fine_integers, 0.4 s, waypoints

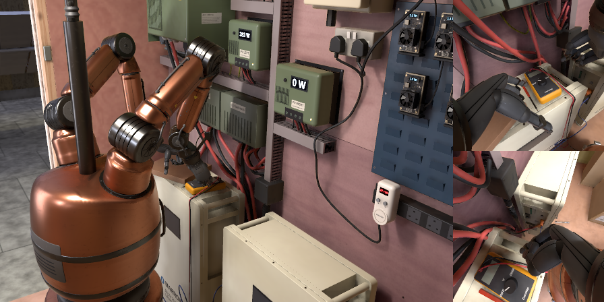R 384 -145 82, 71 23 -67, -29 -77 -57, 0, tips 18 37 67, 15 39 104, 5 37 62, -9 34 56. L 367 4 81, -19 -52 -83, -94 34 0, 61, tips 13 11 103, 13 -89 104, 5 -37 63, -9 -34 56. Camera -716 -1110 754, 72 59 -36, 64 -77 2
38361,-14492,8166,-24221,6874,-9273,0,1790,3675,6748,1494,3850,10405,520,3671,6241,-872,3370,5572,36658,447,8107,15062,-21464,4538,6071,1269,1062,10321,1286,-8876,10390,504,-3662,6266,-865,-3373,5572

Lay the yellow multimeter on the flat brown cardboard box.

38356,-14525,6833,-24219,6874,-9280,0,1786,3682,6736,1472,3961,10493,522,3611,6251,-876,3338,5608,36681,454,6735,15086,-21451,4549,6074,1259,1026,10333,1276,-8892,10416,486,-3638,6262,-867,-3329,5593
